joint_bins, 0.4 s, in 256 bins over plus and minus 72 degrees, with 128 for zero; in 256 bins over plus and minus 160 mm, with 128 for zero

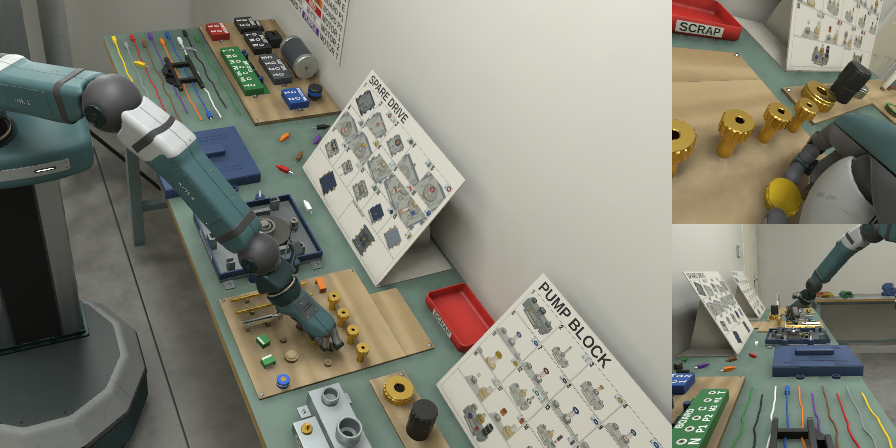R joints -43 69 62 9 19, 590 532 -4, -8 19 -98, 88 47 3, 14, tips 17 26 106, 18 67 107, 6 44 68. Torso joints 677. Base. Camera 1366 91 1109, -65 36 -67, 39 91 12

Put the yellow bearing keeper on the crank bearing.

128 124 131 129 128 28 128 128 128 129 128 127 128 129 126 128 128 128 128
